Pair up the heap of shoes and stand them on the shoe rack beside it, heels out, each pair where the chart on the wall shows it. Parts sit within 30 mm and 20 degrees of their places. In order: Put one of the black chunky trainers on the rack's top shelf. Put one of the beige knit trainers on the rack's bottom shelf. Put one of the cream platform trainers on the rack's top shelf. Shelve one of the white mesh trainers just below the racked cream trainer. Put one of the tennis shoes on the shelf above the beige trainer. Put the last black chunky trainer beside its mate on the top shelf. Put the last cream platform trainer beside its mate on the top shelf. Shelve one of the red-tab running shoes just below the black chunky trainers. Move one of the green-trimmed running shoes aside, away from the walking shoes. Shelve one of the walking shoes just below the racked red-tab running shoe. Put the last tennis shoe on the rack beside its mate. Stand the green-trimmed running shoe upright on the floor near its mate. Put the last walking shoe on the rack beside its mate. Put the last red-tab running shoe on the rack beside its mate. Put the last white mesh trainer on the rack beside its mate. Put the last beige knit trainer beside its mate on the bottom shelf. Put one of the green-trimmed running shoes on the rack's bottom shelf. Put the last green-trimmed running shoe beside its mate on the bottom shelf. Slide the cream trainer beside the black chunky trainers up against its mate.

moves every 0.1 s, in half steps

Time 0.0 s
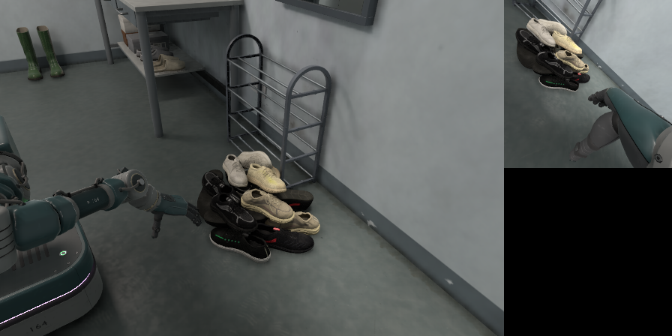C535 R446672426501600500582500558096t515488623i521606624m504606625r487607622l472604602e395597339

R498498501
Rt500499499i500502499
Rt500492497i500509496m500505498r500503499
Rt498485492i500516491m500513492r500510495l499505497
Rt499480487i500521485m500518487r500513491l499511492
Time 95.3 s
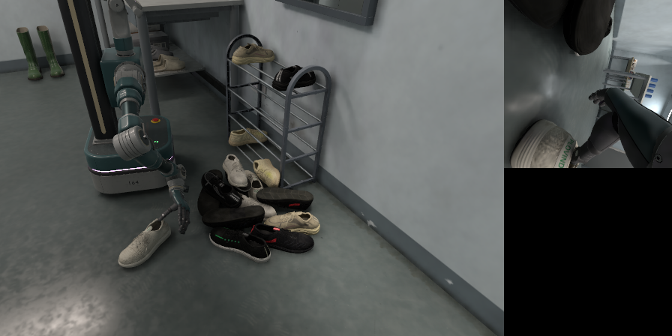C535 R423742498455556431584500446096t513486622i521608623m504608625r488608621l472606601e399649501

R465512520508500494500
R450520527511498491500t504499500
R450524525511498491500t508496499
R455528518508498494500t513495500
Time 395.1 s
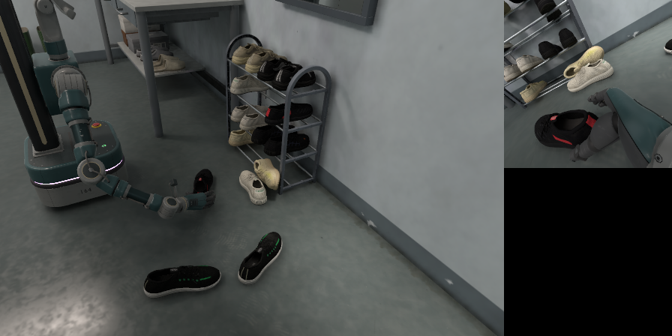C535 R445747557500544590600497501096t515488623i521603625m504607625r487607621l472605602e348691516

R495510525502500499500l500499501
R496510524
R496510524
R496508524e502504506
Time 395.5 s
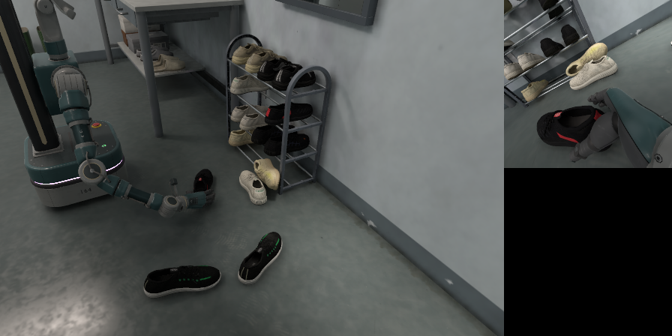C535 R444750562500543590600497501096t515487623i521603625m504607625r487607621l472604602e347693518

R498508523e504504505
R500504513e502504506
hold
hold
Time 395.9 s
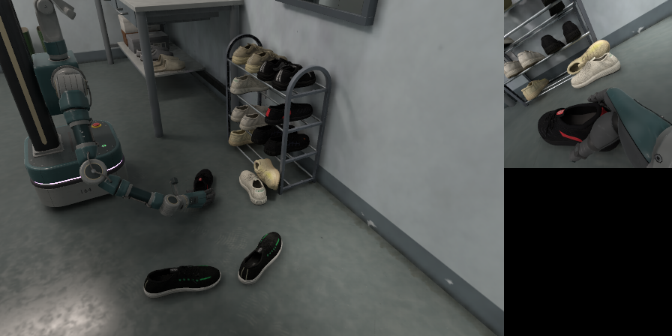C535 R444751565500543590600497501096t515487623i521603625m504607625r487607621l472604602e348694519

hold
Rt503517501m500486500r500490501l500489505
Rt504527503i501490503m500481501r499481503l497487506
Rt504530502i501482504m499482501r499481502l497483506
Rt503522500m500485501r500481501l499485504
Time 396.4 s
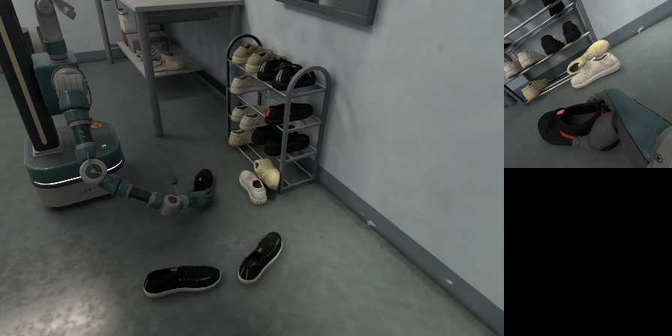C535 R444751565500543590600497501066t518510626i522593628m504589626r487591624l469590609e348694519

Rt504528496i500492501m500485500r500481499l501487502
Rt504535494m500484498r500482498l502485502
Rt500535494i500499500m500482496r501482498l503484501
Rt495535495m501482496r501482497l504485500
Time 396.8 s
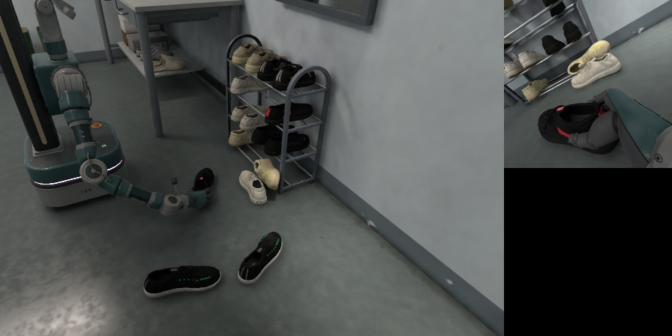C535 R444751565500543590600496501061t528508626i522586629m503582627r485581624l468577611e348694519

Rt491534495i501501500m501482496r502482497l505488499
Rt488534495m502482495r503482496l506491499
Rt487535495
hold
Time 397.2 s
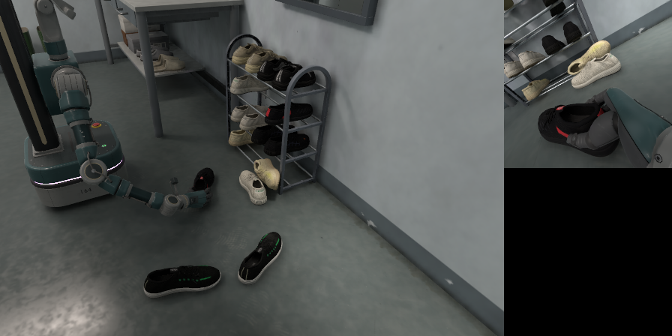C535 R444751565500543590600496501062t529506626i523587629m504579626r486578623l469574611e348694519

R499496498
R499480498
R502462499
R502446499
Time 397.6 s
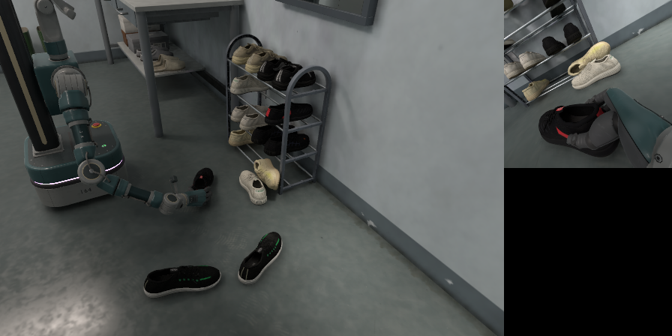C535 R443749565500543590600497501062t529506626i523587629m504579626r486578623l469574611e347692516

R502440499
R502436499
R503436500
R500458500
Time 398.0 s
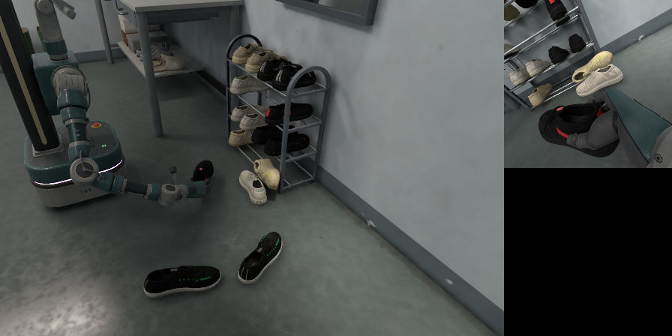C535 R444736565500543590600497501062t529506626i523587629m504579626r486578623l469573611e344686509

hold
hold
hold
R522470505499488506500e545472489
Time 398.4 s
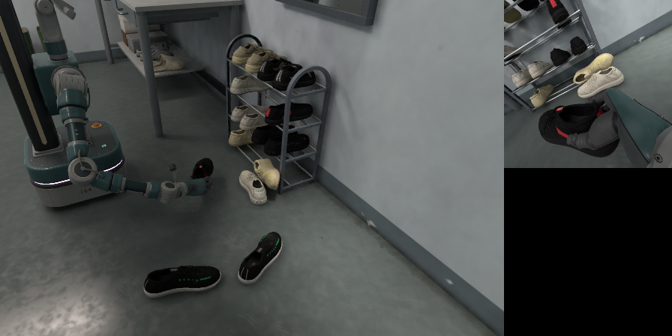C535 R444734565500543590600497501062t529506626i523587629m504579626r486578623l469573611e344685508

R546440512499476514500
R561412518494470518500
R557406523489468522500
R555390527480472524500
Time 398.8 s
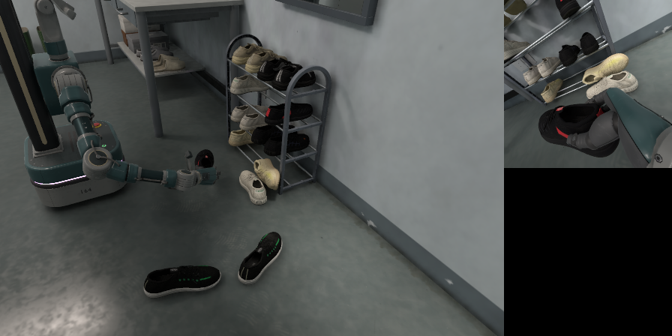C535 R452722569480545587598507518062t529506626i523587629m504579626r486578623l469573611e364672506

R552382530472480523500
R546374535465488520500e572426516
R540370540460498517500e562436522
R532366543455512508500
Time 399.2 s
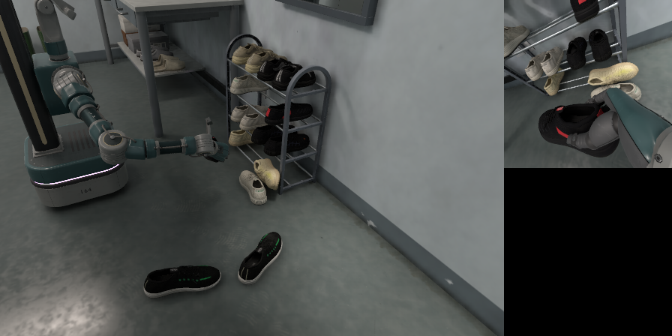C535 R462695575461559570592531525062t529506626i523587629m504579626r486578623l469573611e380656509

R525366547453526499500
R515376544458540490500
R507390543468548480500
R497410538479552471500
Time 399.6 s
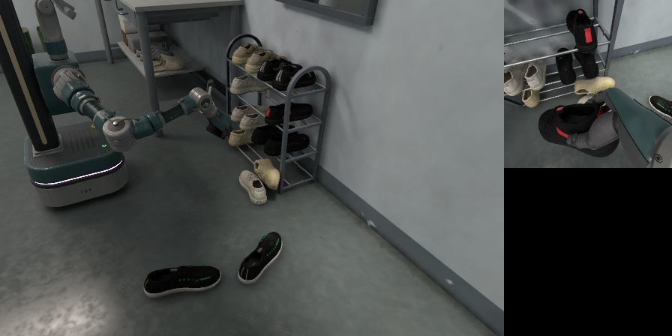C535 R465673583477578558595531496062t529506626i523587629m504579626r486578623l469573611e386645510

R489426534488554466500
R484446528498554463500
R482458525507552458500
R478474520514548457500
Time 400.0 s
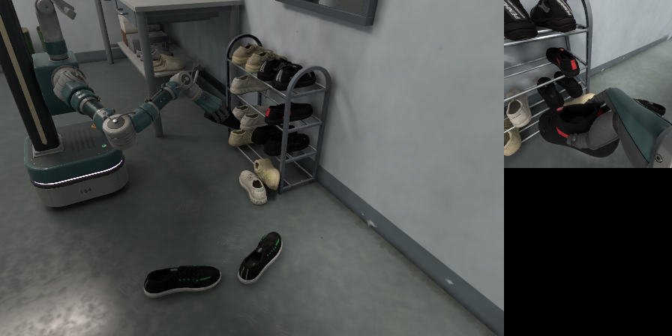C535 R464660590524582552588503453062t529506626i523587629m504579626r486578623l469573611e386644510

R474484519520544455500
R471496515525540454500
R470506511528538452500
R468516508532534454500
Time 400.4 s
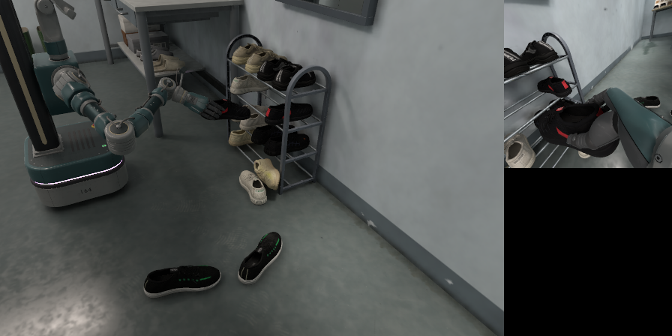C535 R460658593563559550569486429062t529506626i523587629m504579626r486578623l469573611e385651512

R469520507532528456500
R480514504520518471500e494536515
hold
R500496500502502496500
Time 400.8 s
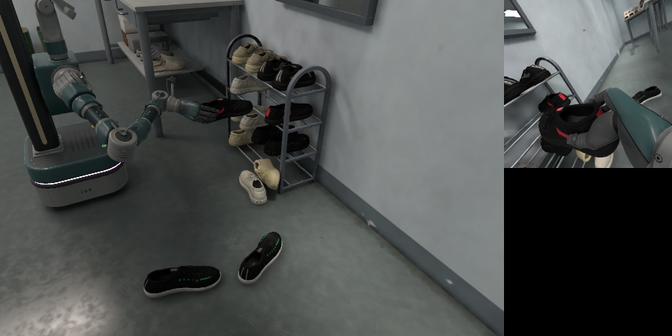C535 R457660593580538547555485418062t529506626i523587629m504579626r486578623l469573611e384659514

hold
hold
R529498520
R561500538500500497500
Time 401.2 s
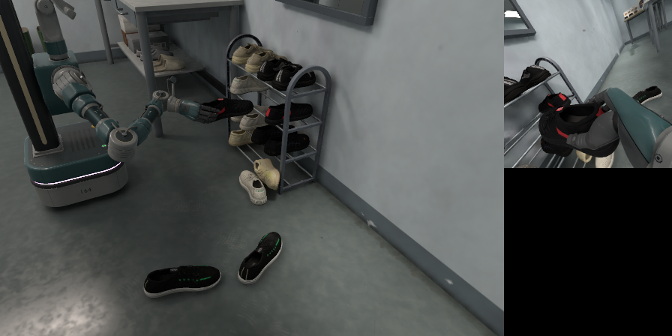C535 R459660595580537546555485418062t529506626i523587629m504579626r486578623l469573611e384660516

R580502548500498497500
R583502551e532520564
R584500553e534512570
R586500552e534508573
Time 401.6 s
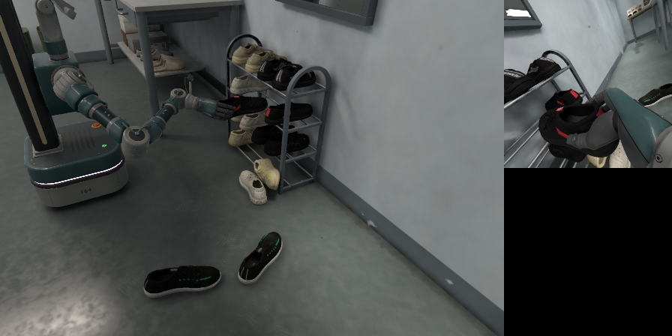C535 R477661605580537547555484418062t529506626i523587629m504579626r486578623l469573611e391665530

R584500550e530506576
R581500550500500497500e529502577
R577498548e526496577
R575496545e523492576
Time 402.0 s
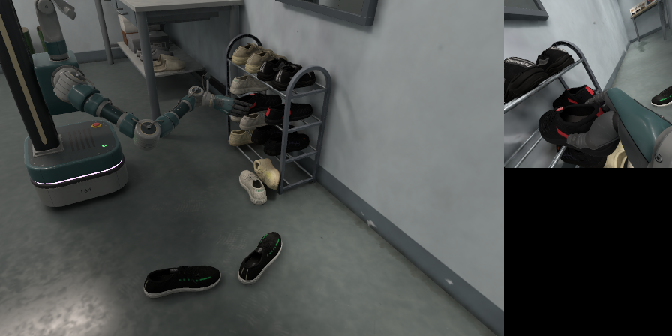C535 R495662615580536547555484418062t529506626i523587629m504579626r486578623l469573611e398665546

R568496543e521488573
R563498539e518484570
R553498534
R545496528
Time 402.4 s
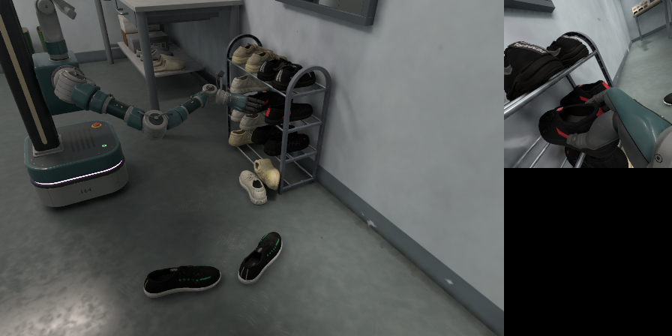C535 R508662623580536547555484418062t529506626i523587629m504579626r486578623l469573611e402662561

R539498523499500498500
R534500519
R520508512498500504500
R508514507498500507500
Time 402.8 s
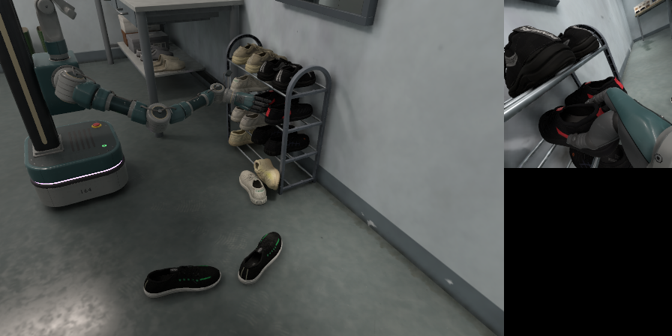C535 R516664627580538547555484418062t529506626i523587629m504579626r486578623l469573611e403659570

R501510502498500504500
hold
hold
Rt484494500i498508498m500515500r499516500l505503500
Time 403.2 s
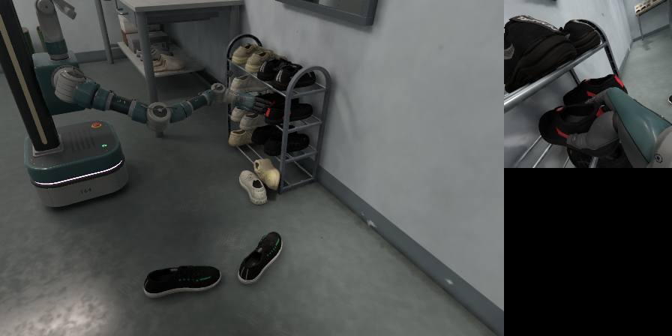C535 R516665627579540546556485418062t529506626i523587629m504579626r486578623l470573611e403659571

Rt484497501m500517501r500519500l507506500
Rt487503501i499508498m500519500r501519499l508505499
Rt497504500i500508498m500509499r500509499l507505499
Rt502502499i500508498m500499499r499499500l504505499
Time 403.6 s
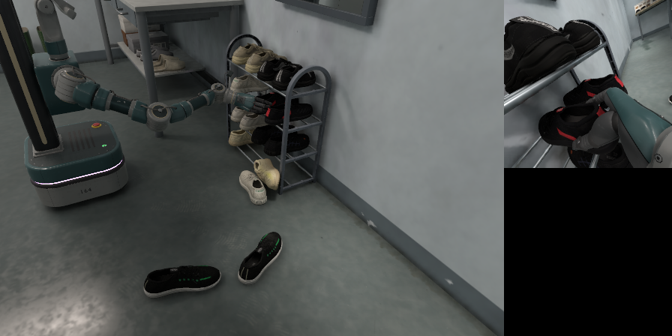C535 R516665627579540547556485418076t515504626i521592628m504598626r487598623l476582610e403659571

Rt506503500i500508498m500495500r499495501l500503500
R497498500498500501500t509504501i501508498m500495501l496504500
Rt510504501i501508498r500497500l495505499
Rt507504500i501508498m500498500l496506499
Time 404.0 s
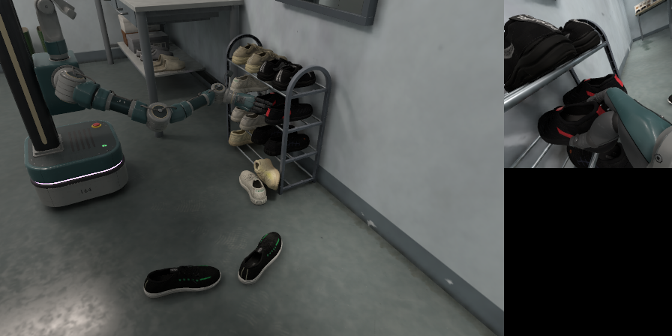C535 R516665627579540546556485418075t524506627i521599626m504593627r486593624l474587610e403659571

R500498500t504504500i500507498
Rt502504499l498503499
Rt502505500i500502499
Rt502505500i500499500
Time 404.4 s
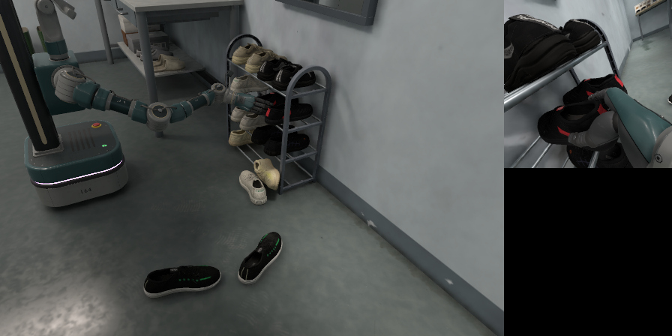C535 R516665627579541546556485418074t528510626i521606624m504592626r486592623l471591608e403659571

Rt502505500i500497500l500499500
Ri500495501
Rt502504500i500494501l501498501
Ri500493501l501497501
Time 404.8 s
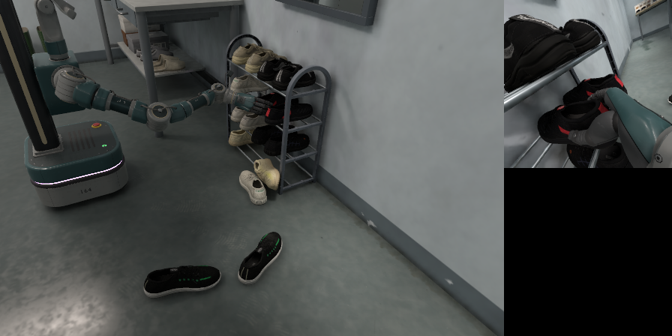C535 R516665627579541546556485418068t529513626i521600625m504592626r486592623l472590609e403659571

R497496500t497497501i500497500m500506499r502506498l501508497
R479492486t482472496i500505500m500512499r502512498l499513494
R453486471t482467492i500512498m500515498r501515498l500515492e494516438
R433480459t491479494l500508496e489520416
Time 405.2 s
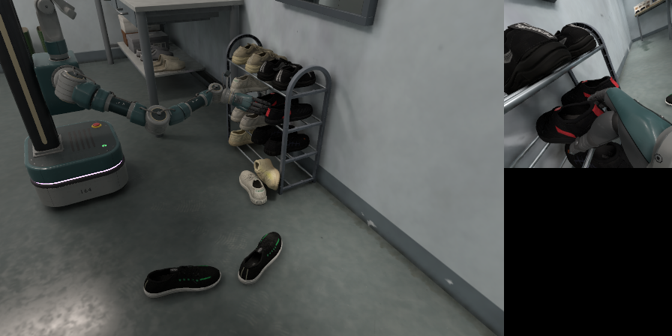C535 R511664624579540546556485418096t515490624i521604625m504603625r487604622l472600605e402661565

R424474456t500495498r500505499l500507496e485516412
R435472465486488496500t502502501
R454468475471474490500
R466470486457464486500
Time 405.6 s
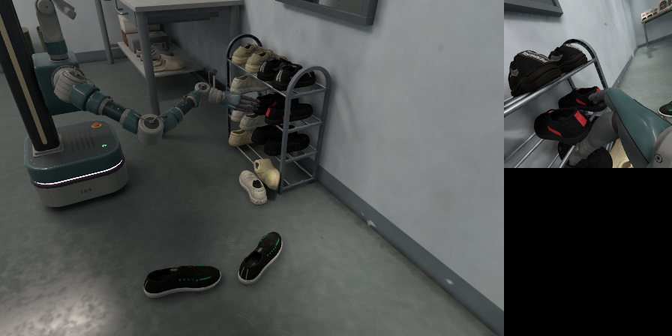C535 R498659617576543549562475425096t515485622i521608623m504608624r487609621l472606601e400661547

R468474490452460485500
R468480490451460483500
R467482488451460481500e485458427
R466486489450462479500e483456431
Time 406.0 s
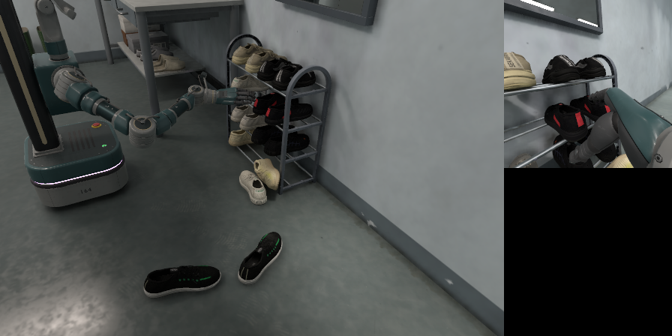C535 R491655615568552552573445460096t515486622i521608623m504608624r487609621l472606601e397654531

R463488486450462479500e480456434
R460494486451462478500e477462439
R459500484451462478500e473460442
R456504484453460477500
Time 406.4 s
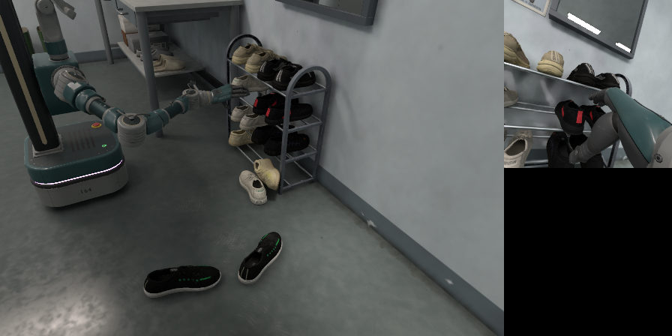C535 R483654612563561548568427503096t515486622i521608623m504608624r487609621l472606601e392646519

R454506481454460475500
R452512479454462475500
R452516479454460475500
R450520476456460474500
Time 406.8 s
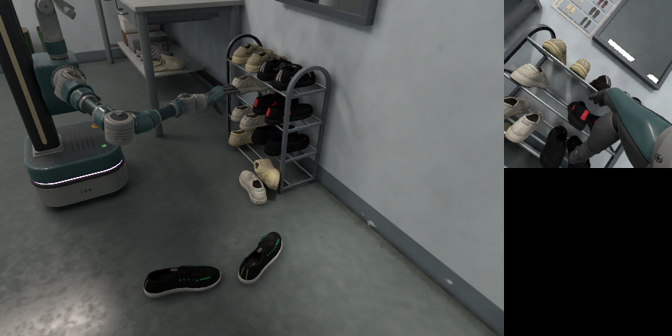C535 R473657608561566544547425546096t515486622i521608623m504608624r487609621l472606601e386638509

R447522476457458473500
R446526474459458471500
R445530473460456470500
R443536471462454472500
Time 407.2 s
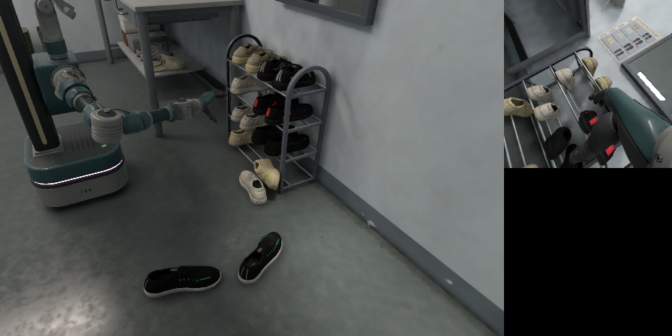C535 R462663603562566543513438577096t515486622i521608623m504608624r487609621l472606601e379633501

R442538470465454472500
R441540468467452472500
R440544467469450471500
R441546465472448471500
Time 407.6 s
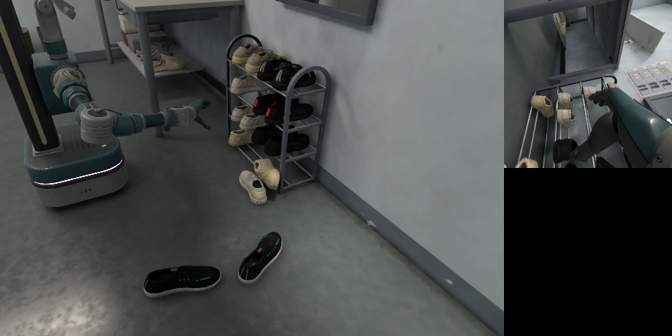C535 R449671596560564548473460588096t515486622i521608623m504608624r487609621l472606601e373631497

R438548465476446473500
R437552463479444474500
R439554462480442475500
R439558459484440477500
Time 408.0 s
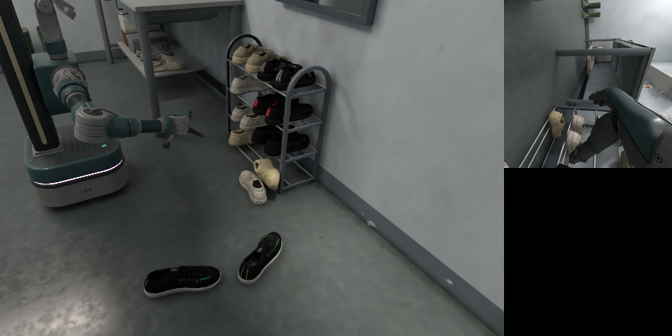C535 R437680590553561558438481576096t515486622i521608623m504608624r487609621l472606601e371629495

R439560459489440480500
R439560459496438483500
R440562461499436486500
R440564461504436489500
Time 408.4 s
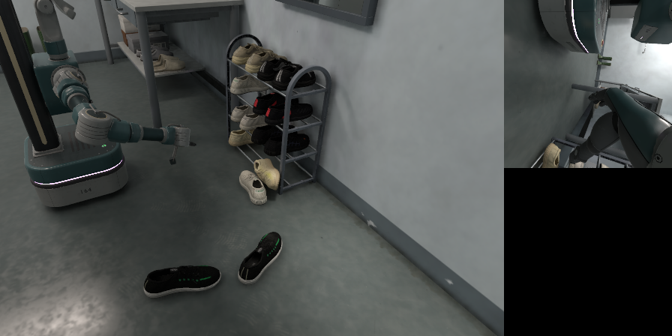C535 R422694581529558576407498537096t515486622i521608623m504608624r487609621l472606601e372632496

R441564463509436492500
R447562466515440496500
R452558469517444499500
R468540480514462501500
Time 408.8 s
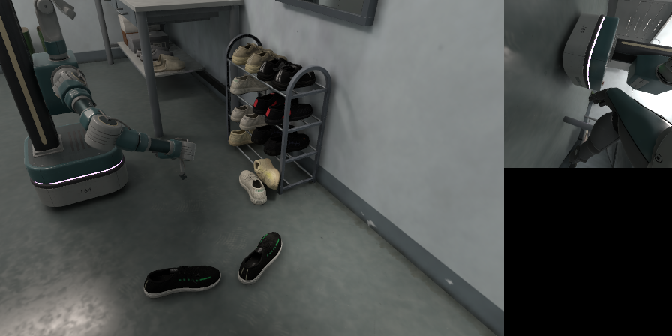C535 R410705575500551586400500499096t515486622i521608623m504608624r487609621l472606601e377640501

R487518493506484501500
hold
hold
hold
hold
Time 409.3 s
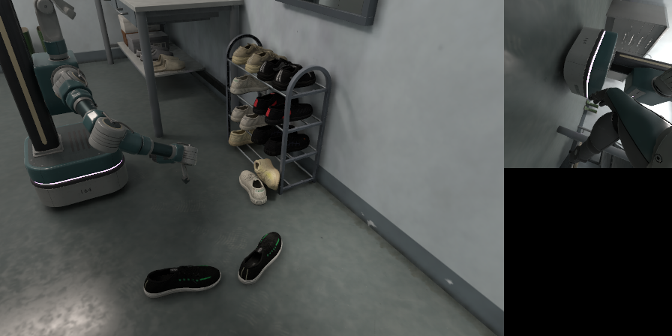C535 R407709573489547588401500487096t515486622i521608623m504608624r487609621l472606601e378642502

hold
R500500503
hold
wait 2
B501499500
